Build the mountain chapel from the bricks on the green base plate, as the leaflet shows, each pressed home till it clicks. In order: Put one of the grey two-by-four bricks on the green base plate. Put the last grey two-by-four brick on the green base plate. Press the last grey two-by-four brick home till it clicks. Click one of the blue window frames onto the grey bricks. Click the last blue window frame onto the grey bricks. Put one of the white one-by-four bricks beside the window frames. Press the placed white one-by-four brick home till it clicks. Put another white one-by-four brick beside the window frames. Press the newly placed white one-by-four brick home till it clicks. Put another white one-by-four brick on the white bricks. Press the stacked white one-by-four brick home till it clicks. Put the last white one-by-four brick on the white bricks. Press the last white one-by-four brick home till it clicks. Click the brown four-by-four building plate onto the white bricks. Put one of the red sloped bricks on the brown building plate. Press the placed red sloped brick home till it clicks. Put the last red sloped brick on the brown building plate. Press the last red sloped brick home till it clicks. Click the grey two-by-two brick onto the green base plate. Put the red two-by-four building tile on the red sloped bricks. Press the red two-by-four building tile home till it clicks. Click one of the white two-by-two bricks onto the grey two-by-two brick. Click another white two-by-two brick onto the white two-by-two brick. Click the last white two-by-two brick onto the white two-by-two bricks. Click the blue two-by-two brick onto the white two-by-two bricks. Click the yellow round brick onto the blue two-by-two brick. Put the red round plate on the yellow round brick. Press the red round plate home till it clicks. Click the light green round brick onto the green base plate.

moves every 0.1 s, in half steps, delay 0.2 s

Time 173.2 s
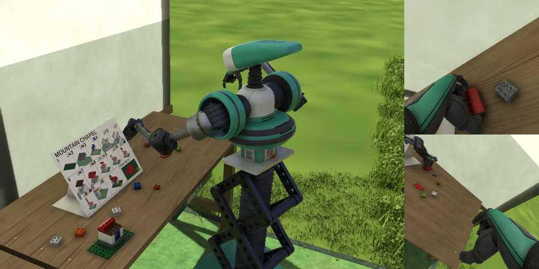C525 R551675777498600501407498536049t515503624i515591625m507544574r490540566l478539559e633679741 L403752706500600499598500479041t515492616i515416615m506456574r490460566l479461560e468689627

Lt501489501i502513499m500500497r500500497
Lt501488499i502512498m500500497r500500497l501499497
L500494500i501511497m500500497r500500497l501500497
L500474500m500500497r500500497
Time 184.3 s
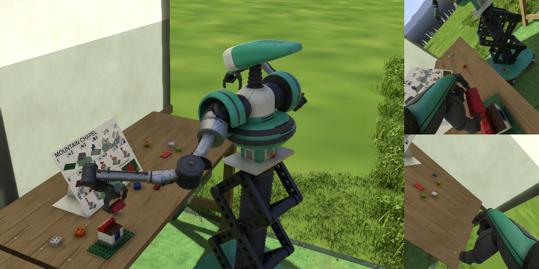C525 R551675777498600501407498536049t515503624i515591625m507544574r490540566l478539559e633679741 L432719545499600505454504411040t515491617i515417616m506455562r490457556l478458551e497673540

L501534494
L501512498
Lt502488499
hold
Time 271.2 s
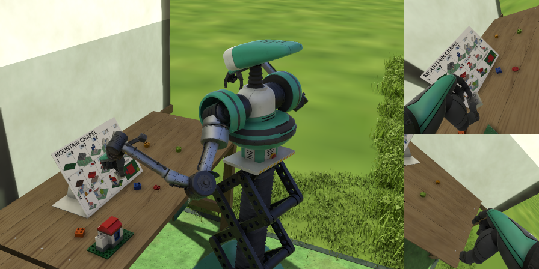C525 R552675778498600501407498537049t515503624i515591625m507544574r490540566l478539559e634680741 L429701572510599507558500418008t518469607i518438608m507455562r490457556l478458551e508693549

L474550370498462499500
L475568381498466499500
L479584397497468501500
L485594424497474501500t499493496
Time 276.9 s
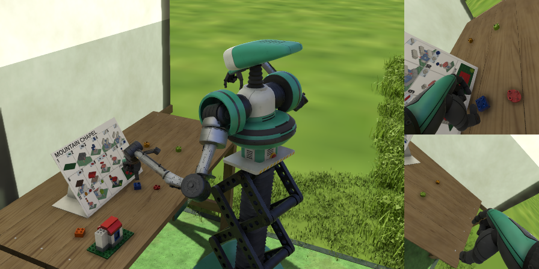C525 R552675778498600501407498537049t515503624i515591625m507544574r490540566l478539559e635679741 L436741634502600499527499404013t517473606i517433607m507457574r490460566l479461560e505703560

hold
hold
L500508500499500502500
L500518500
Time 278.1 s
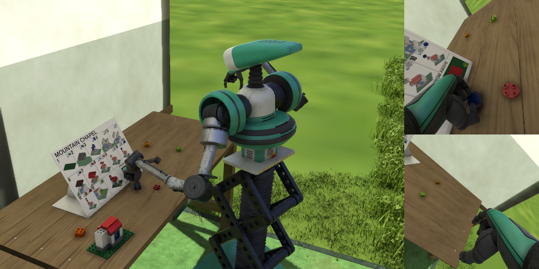C525 R552675778498600501407498537049t515503624i515591625m507544574r490540566l478539559e635679741 L437751634501600499527499404011t517471606i518435607m507457574r490460566l479461560e507705562

Lt500502500i500501500
Lt501498498i501503498m500500498r500500498l500500498
Lt501495497i501506497m500500497r500500497
Lt501494497m500500497l501500497
L500496500t500493497i501508497m500500497r500500497
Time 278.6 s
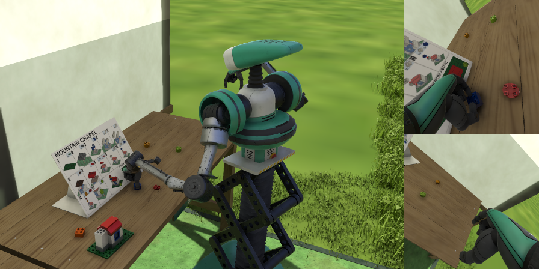C525 R552675778498600501407498537049t515503624i515591625m507544574r490540566l478539559e635679741 L437751634501600499527499404008t517470606i518438607m507457574r490460566l479461559e507705562

L498474499t500493497m500500497r500500497l501499498
L498446495m500500497l500500498
L497420479500494500500i502509496m500500497r500500497l500500498
L494408457500486500500
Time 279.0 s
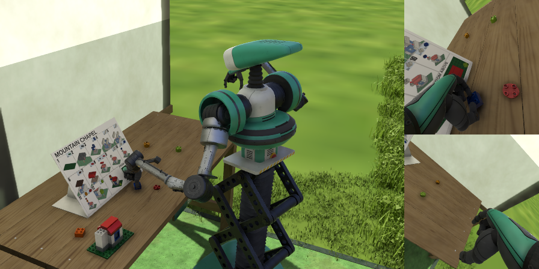C525 R552675778498600501407498537049t515503624i515591625m507544574r490540566l478539559e635680741 L436750634501600499527499404007t518469606i518437608m507456569r490460562l479460556e507705562

L490412429500480500500t501492497m500500497r500499497l500499498
L486426405498478499500
L485444388498474499500
L482460380501472498500t500492496m500499498r500499498l500499498
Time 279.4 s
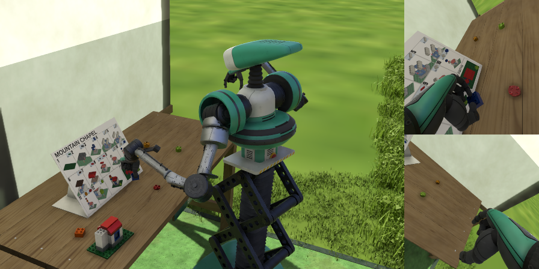C525 R552675778498600501407498537049t515503624i515591625m507544574r490540566l478539559e635679741 L435732626500600499535499406007t518469607i518438608m507456566r490460559l479460554e508701557

L483474374501472498500
L480484371498470499500
L480492371498470499500m500499499r499499499
L480496371498470499500
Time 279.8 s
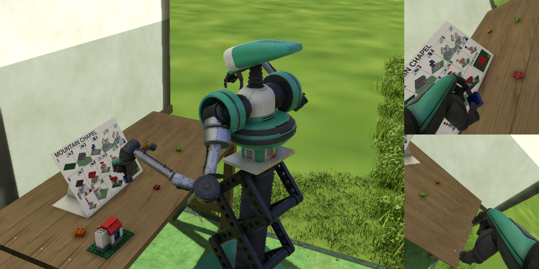C525 R552675778498600501407498537049t515503624i515591625m507544574r490540566l478539559e635680741 L431723602501600500552500415008t518469607i518438608m507456564r490459557l478459551e515699553

L480498371500470500500
L482500371500470500500
L482502371498470499500
L480502371498472499500
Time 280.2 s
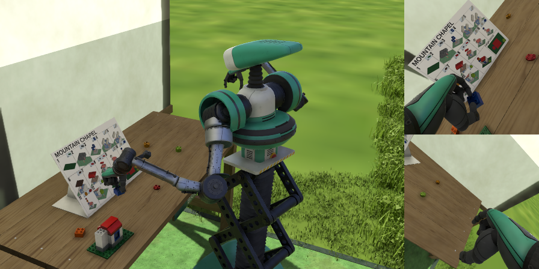C525 R552675778498600501407498537049t515503624i515591625m507544574r490540566l478539559e635680741 L427721576501600500569499427008t518469607i518438608m507455563r490458556l478458551e520698551

L480502371497474501500
L481502373497476501500
L483508383497480501500
L484514399500484500500
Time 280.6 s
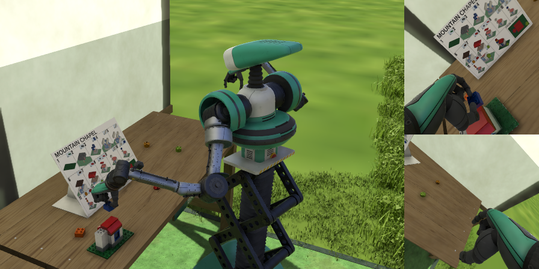C525 R552675778498600501407498537049t515503624i515591625m507544574r490540566l478539559e635680741 L424721553502600500580499441008t518469607i518438608m507455563r490458556l478458551e519696549

L490528433500490500500
L495536469
L498528490
hold
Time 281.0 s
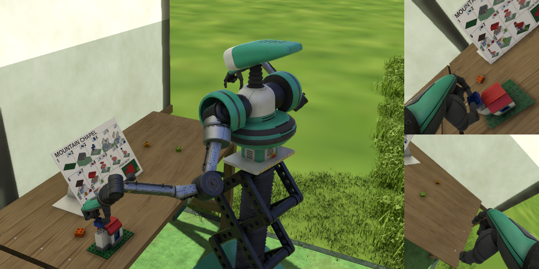C525 R552675778498600501407498537049t515503624i515591625m507544574r490540566l478539559e635680741 L421723531501600501588499452008t518469607i518438608m507455563r490458556l478458551e514692547

hold
hold
L502500505498498499500
L504500511
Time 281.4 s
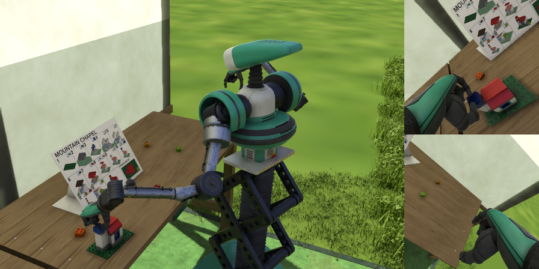C525 R552675778498600501407498537049t515503624i515591625m507544574r490540566l478539559e635679741 L420728528501600500588499452008t518469607i518438608m507455563r490458556l478458551e514693548

L503502508
L501504503
L500506500
L500508500
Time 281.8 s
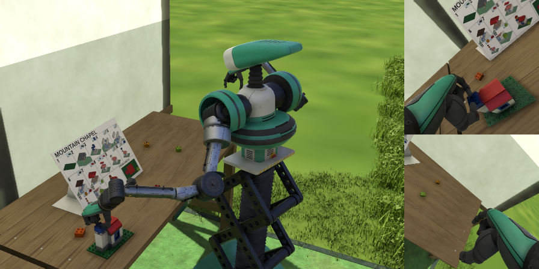C525 R552675778498600501407498537049t515503624i515591625m507544574r490540566l478539559e635679741 L421728530502600499588498453008t518469607i518438608m507455563r490458556l478458551e515693548

L500512500
L501516498
L503518499
L502522496
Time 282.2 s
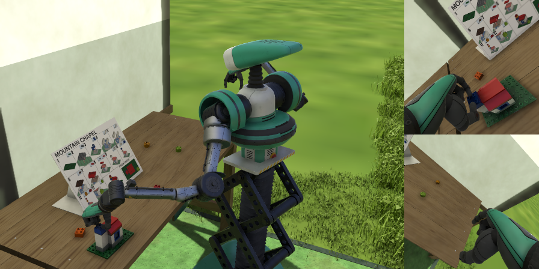C525 R552675778498600501407498537049t515503624i515591625m507544574r490540566l478539559e635679741 L421729530501600499588498453008t518469606i518438608m507455563r490458556l478458551e515694548

L502526496
L502526496
L502526496
hold
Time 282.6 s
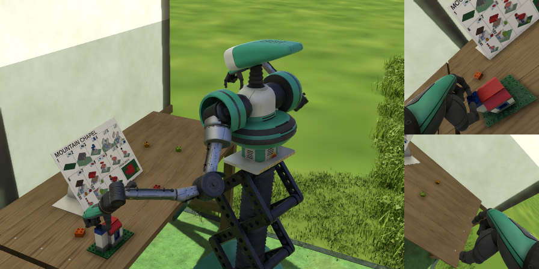C525 R553675778498600501407498537049t515503624i515591625m507544574r490540566l478539559e635679741 L421731530500600499588499453008t518469606i518437607m507455563r490458556l478458551e515694549

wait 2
L501516498
L500508500t500494498i500507498r500499500
L500502500t500498499i500503499r500499500
L500496500t500501500i500499500r500501500
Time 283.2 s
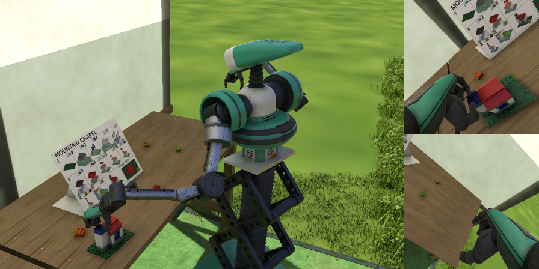C525 R553675778498600501407498537049t515503624i515591625m507544574r490540566l478539559e635680741 L421731530500600500588499453008t518469606i518437607m507455563r490458556l478458551e515694549

L500494500t500502500i500498500r500501500
L499488502t500503500i500497500
L502464505i500498500m500500501r500500501l500500501
L506440516t500502500i500498500m500501505r500500503l500501504
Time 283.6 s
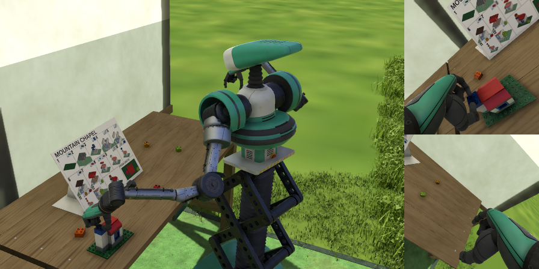C525 R552675778498600501407498537049t515503624i515591625m507544574r490540566l478539559e635680741 L421730530502600500588498453009t517469606i518437607m507455563r490458556l478458551e515694548

L513426551500502500500m500502507r500501503l500501503
L522432588m500502508r500501507l501502505
L529448616500504500500i500500501m500500506r500501505l500500503
L532468628m500500504r500500504l500500503
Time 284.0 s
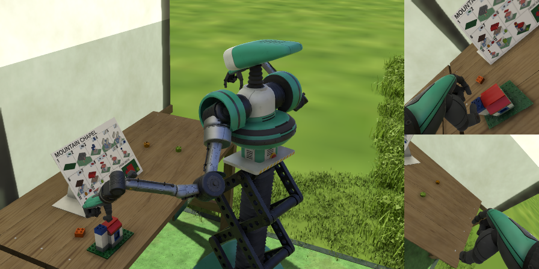C525 R552675778498600501407498537049t515503624i515591625m507544574r490540566l478539559e635679741 L422720534501600499588498453013t517473606i518434607m507456567r490459559l478459554e516693547

L533484635503504499500r500500502l500500502
L534492638503504499500r500500502
L535496639501506498500m500500501
L534500638r500500501l501500501
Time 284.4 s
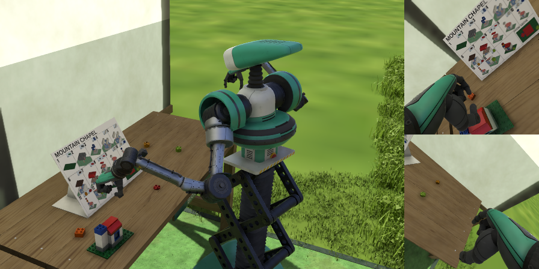C525 R552675778498600501407498537049t515503624i515591625m507544574r490540566l478539559e635679741 L427712555501600498587498451013t518473606i518434608m507457573r490459564l478460557e523697550

L532500637503504499500
L529500638503504499500
L527500637502506501500l500501501
L525500638502506501500
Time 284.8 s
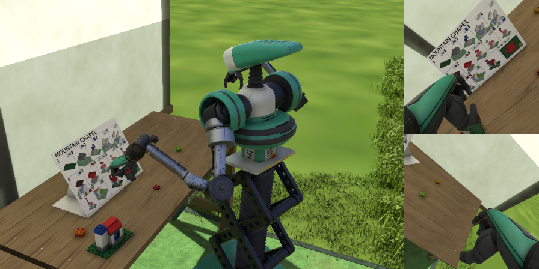C525 R552675778499600501407498537049t515503624i515591625m507544574r490540566l478539559e635679741 L434712583501600498586498449013t517473606i518434608m507457574r490460566l478460559e525700553

L520500638502506501500
L516498638
L511498638501504498500
L509498639501506498500
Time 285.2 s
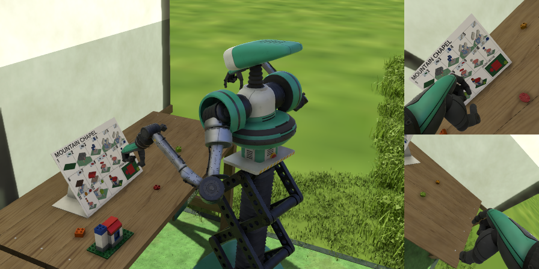C525 R552675778498600501407498537049t515503624i515591625m507544574r490540566l478539559e635679741 L440712612501600499584499446013t517473606i518434608m507457574r490460566l478461560e517702555

L504500639502506501500
L501500640502506501500
L497500640
L493498639503504499500
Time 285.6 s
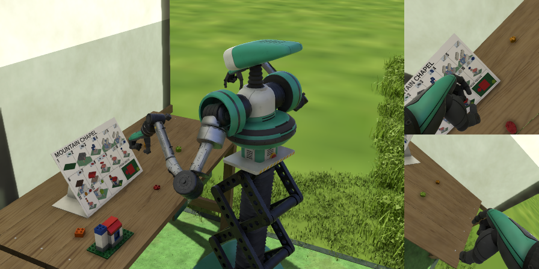C525 R552675778499600501407498537049t515503624i515591625m507544574r490540566l478539559e635679741 L442712644501600498582498443013t517473606i518434608m507457574r490460566l478461560e495700562

L488498641503506499500e443516628
L485500642502506501500
L485502643502506501500
L484504641
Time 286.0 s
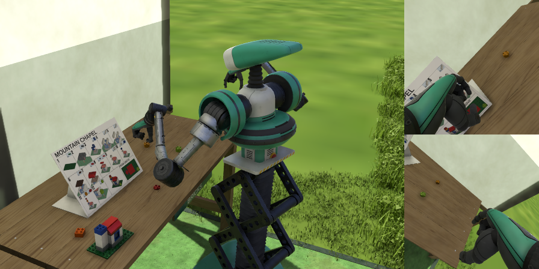C525 R552675778499600501407498537049t515503624i515591625m507544574r490540566l478539559e635679741 L441712672501600498580498440013t517473606i518434608m507457574r490460566l478461560e477700584

L482508640502504501500
L482516640502504501500
L483530638502506501500
L483544632
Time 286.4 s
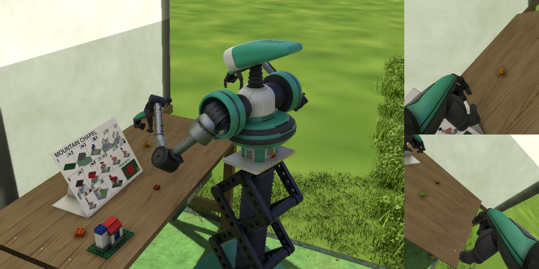C525 R552675778499600501407498537049t515503624i515591625m507544574r490540566l478539559e635679741 L438713701501600498578498438013t517473606i518434608m507457574r490460566l478461560e472699611

L484566621503504499500
L487584605504504500500
L492596576504504502500
L495598547
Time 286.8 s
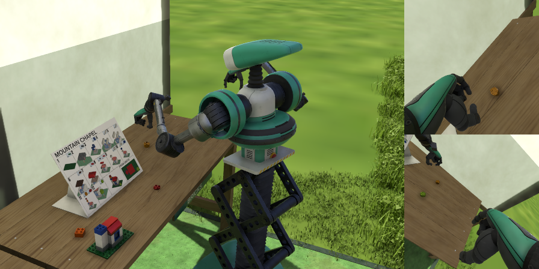C525 R552675778499600501407498537049t515503624i515591625m507544574r490540566l478539559e635679741 L435720725500600497577498436013t517473606i518434608m507457574r490460566l478461560e475694633

L499582521502502501500
L501560507
L502532501
L501514498
